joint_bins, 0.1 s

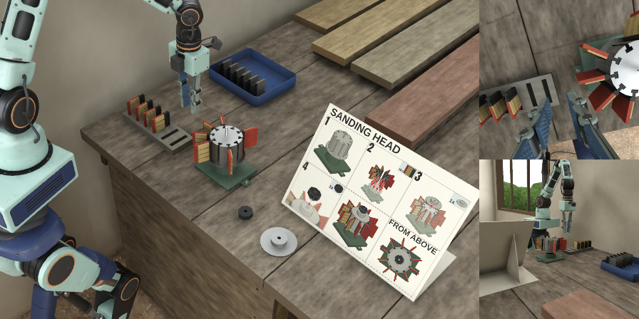R joints -4 29 -40 107 24 53 -34, 440 -212 174, 0 2 -100, -24 -97 -2, 26. Torso joints 365. Base. Camera -578 -928 1105, 65 35 -68, 50 -87 3

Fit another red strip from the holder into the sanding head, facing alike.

119 130 120 131 133 127 165 48 128 128 128 128
